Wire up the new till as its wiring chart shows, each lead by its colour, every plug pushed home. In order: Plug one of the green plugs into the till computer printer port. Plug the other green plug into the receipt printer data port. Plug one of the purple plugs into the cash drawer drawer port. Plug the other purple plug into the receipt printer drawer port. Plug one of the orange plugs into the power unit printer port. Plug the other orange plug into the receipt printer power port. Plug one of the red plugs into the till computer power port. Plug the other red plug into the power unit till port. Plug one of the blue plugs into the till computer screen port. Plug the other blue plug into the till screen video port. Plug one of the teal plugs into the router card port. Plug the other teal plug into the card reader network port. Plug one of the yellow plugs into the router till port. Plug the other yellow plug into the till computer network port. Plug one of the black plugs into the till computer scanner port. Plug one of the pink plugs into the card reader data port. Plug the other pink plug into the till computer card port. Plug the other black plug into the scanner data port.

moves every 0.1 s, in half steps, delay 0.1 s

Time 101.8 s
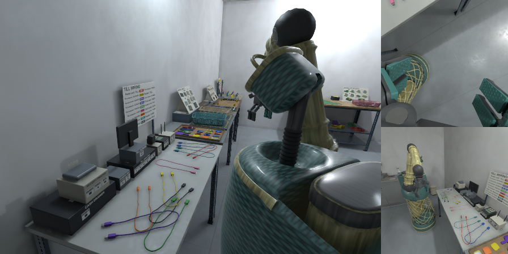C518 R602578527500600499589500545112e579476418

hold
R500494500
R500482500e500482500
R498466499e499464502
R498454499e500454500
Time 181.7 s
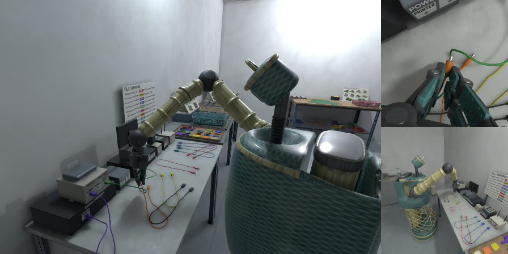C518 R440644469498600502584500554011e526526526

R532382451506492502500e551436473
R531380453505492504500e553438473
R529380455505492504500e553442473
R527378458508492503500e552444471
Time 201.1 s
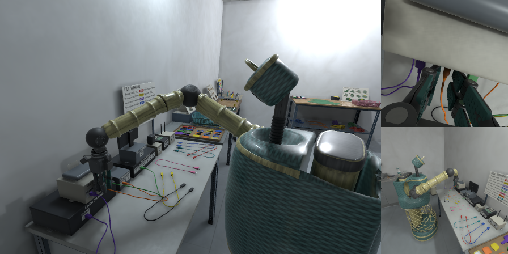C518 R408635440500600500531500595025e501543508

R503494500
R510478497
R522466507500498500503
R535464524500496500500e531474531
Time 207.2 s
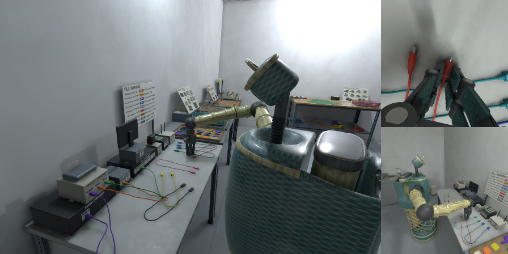C518 R503664592500600501431500573013e620578587

R501502498500500500494
R500502500500502500494
R500502500498500499494
hold
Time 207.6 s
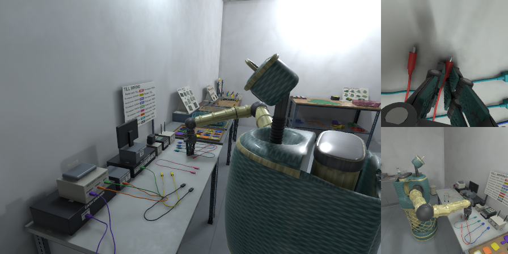C518 R503664592500600501432500573011e620578587

R501502498500500500500
hold
hold
hold
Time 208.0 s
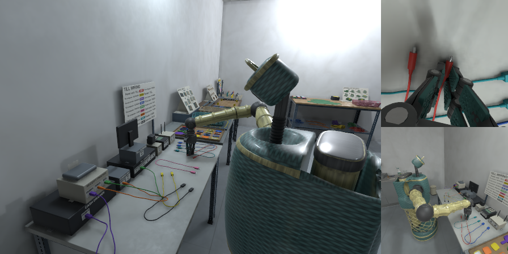C518 R503664592500600501431500573011e620578587

R500486500
R502464501
R510432507498500503500
R519404512495500504500e539486492
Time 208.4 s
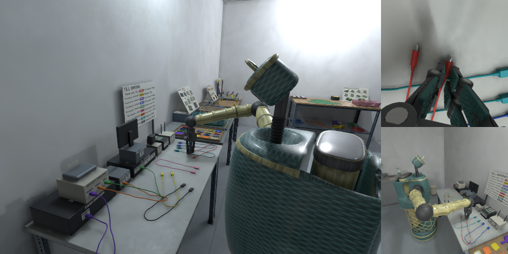C518 R504659593500600500431500573011e621576586

R524384518492500507500e547490491
R529376525491500508500e551488489
R532372527490500510500e550486487
R532370527490500510500e542486487
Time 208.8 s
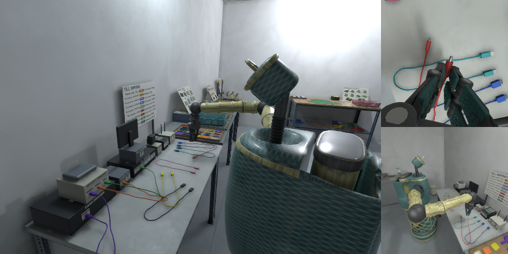C518 R510634598493600495431499573011e631574584

R531370526488502509500e534486488
R531370526487502510500e528486489
R527368523488500513500e523482490
R524366518486500515500e514480491
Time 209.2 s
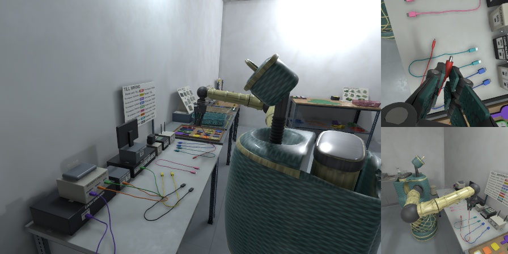C518 R517606603485598486432500573011e640571582

R519366514484500515500e506478492
R516366512484500515500e500476493
R513364512484500518500e495474494
R513364510483500520500e489472494
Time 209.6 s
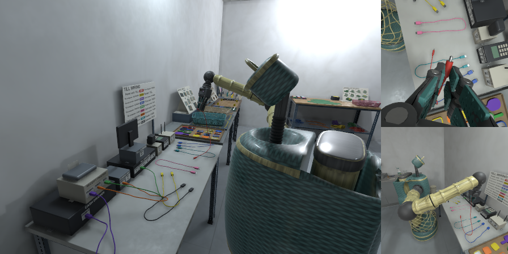C518 R521577607473593475432500573011e642566580

R511364508481500518500e482468494
R510366507484500518500e478464493
R506374505488500513500e470460493
R503382502490500510500
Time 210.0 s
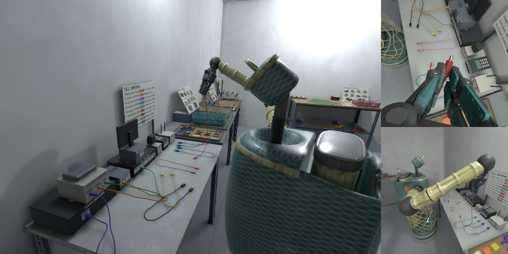C518 R524548609461585464432500573011e639559578

R500394500492502507500
R500400500
R498406496499500502500
R496412495
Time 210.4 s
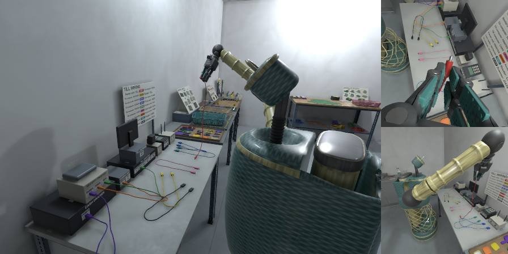C518 R525526610457581460432500574011e631549576

R495414496e450452483
R497416498
R497426498e458446473
R498434496e469428459
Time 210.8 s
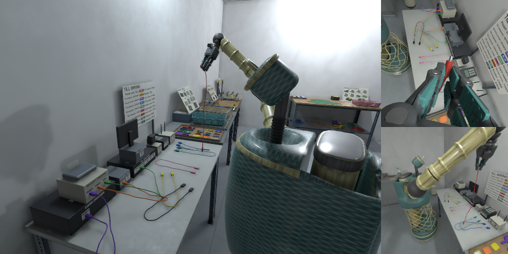C518 R524507610457581460432500574011e621538572

R498440496e475414443
R499448494e479416439
R501458496e481430446
R504476501503502500500e490460467
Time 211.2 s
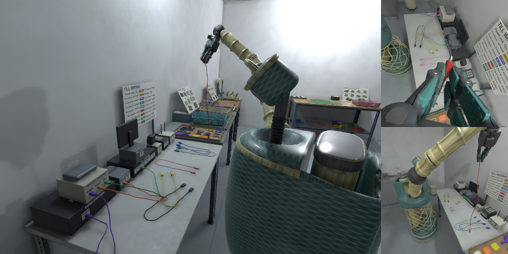C518 R524496609457581460432501573011e614522561

hold
hold
hold
hold
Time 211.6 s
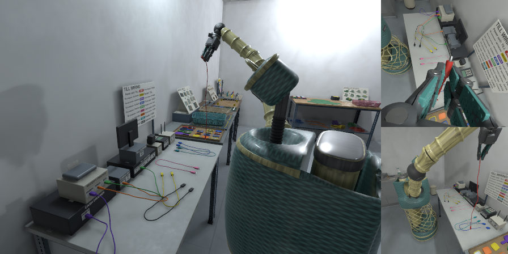C518 R525494610457581461433500574011e613516557

R496498495
R496498495
R498500496
hold
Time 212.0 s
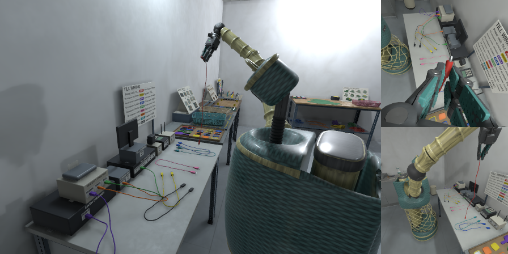C518 R524494610457581461433500574011e613516557

R501498496
hold
hold
R495508494
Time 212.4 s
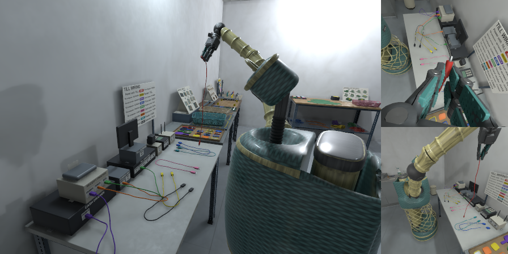C518 R524494609457581461433500574011e613516557

R490522487
R484540478
R477558470
R471566463
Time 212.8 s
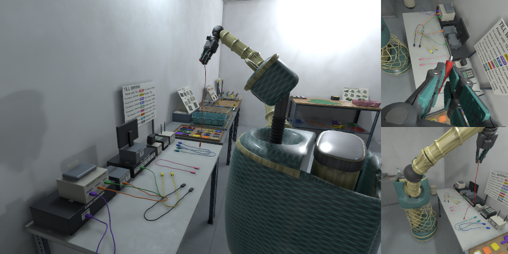C518 R522501606457581461433500574011e618518558

R467570460
R465560456
R461544448
R451526435
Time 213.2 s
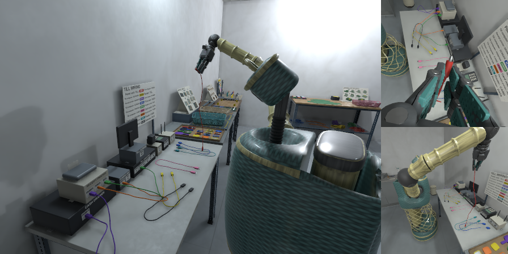C518 R515515597457581461433500574011e628522560

R436510422
R428502410e482484491
R422500404
R419500401499500502500
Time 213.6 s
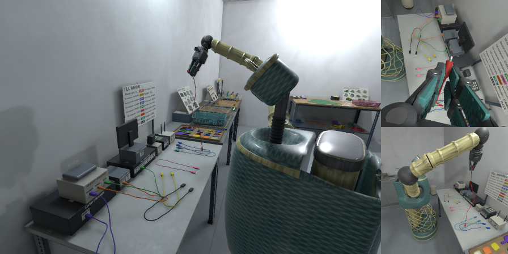C518 R501517580457582461433500574011e627520559

R419500398
R419502398
R421504402
R429518408
